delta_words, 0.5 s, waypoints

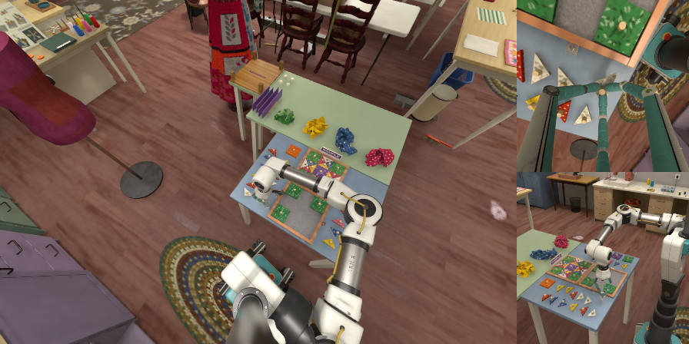R 18 971 317, 0 100 0, -65 1 -76, 9, tips 0 -12 199, 8 5 199, -9 5 199. Base. Camera 1035, -1 89 45, 100 1 0

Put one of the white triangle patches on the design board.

R right 121 up 7 near 91 cw 1 close 9t500504499i495497498m504498498 B500500500
